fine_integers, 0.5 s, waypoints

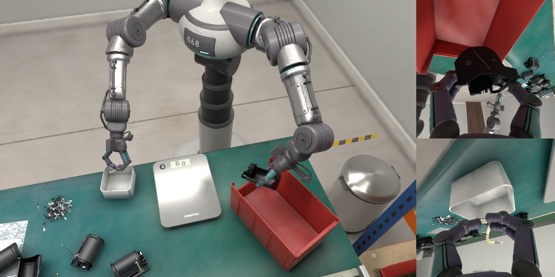R 520 -22 828, 53 23 -82, -25 96 11, 6, tips 0 -10 84, 8 5 83, -8 9 86. L 386 365 938, 23 -38 -89, 96 -7 28, 51, tips 0 32 96, 8 -31 97, -8 -30 97. Camera 809 466 1613, -52 -33 -79, -53 85 0
52018,-2150,82847,-2726,25286,2401,648,0,-1043,8360,760,540,8342,-760,930,8576,38622,36537,93760,20115,17751,-1137,5132,0,3193,9583,760,-3146,9695,-760,-2992,9695

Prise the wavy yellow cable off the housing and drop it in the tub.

52015,-2150,82849,-2725,25287,2403,0,0,-786,8224,760,559,8355,-760,500,8341,37948,38773,83256,20299,17774,-1465,3642,0,780,9128,760,-848,9296,-760,-798,9295
